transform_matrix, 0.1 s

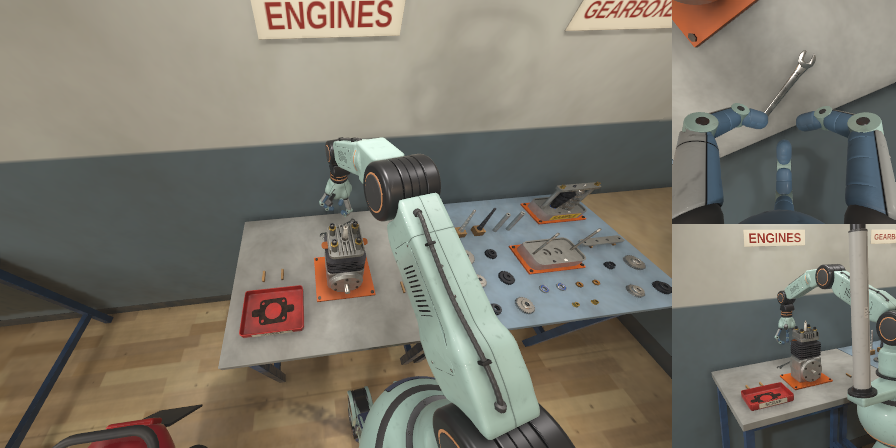R 643 107 115, -1 1 -100, 86 51 0, 33, tips 0 -28 133, 20 12 132, -20 12 132. Base. Head -8 50. Camera 47 199 744, 64 -9 -77, -14 -99 0
matrix: -0.511 0.859 -0.007 0.643 0.859 0.511 0.010 0.107 0.013 -0.001 -1.000 0.115; gripper: 0.033; thumb: 0.000 -0.028 0.133; index: 0.020 0.012 0.132; middle: -0.020 0.012 0.132
base: 0.000 0.000 0.000
head: -0.140 0.871

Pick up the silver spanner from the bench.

matrix: -0.435 0.901 0.002 0.646 0.901 0.434 0.009 0.107 0.008 0.006 -1.000 0.076; gripper: 0.030; thumb: 0.000 -0.024 0.133; index: 0.021 0.012 0.133; middle: -0.021 0.012 0.133
